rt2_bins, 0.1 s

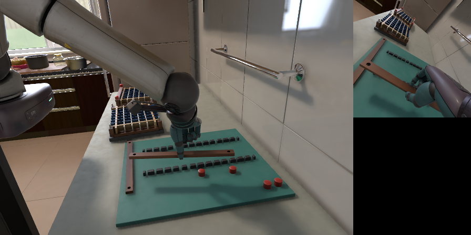R 551 -133 109, 0 2 -100, 22 98 2, 7, tips 15 30 124, 16 61 125, 6 43 71, -10 40 64, -20 35 60. Base. Camera 490 -651 437, 10 91 -40, 99 -13 -6

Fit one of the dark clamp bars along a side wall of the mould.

0 126 148 128 128 128 113 255 128 128 128 128 128 128 128 128 128 128 128 128 128 128 128 128 128 128
